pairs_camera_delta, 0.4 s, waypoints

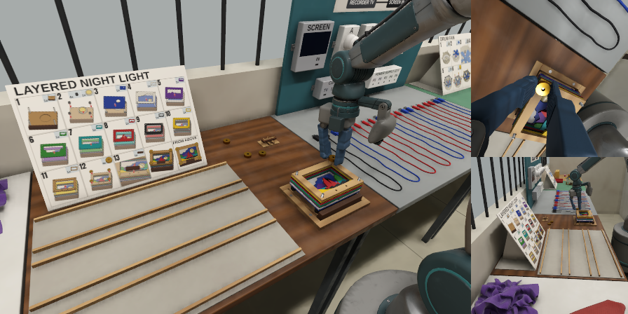R 283 6 732, 5 87 49, 68 33 -65, 23. Base. Camera 503, 5 -81 -59

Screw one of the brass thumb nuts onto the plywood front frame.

position x=-10 y=+2 z=-3 rotation rx=-2.8 ry=+45.7 rz=+32.6 grip=-23 | base forward=+0 left=+0 turn_left=+0.0
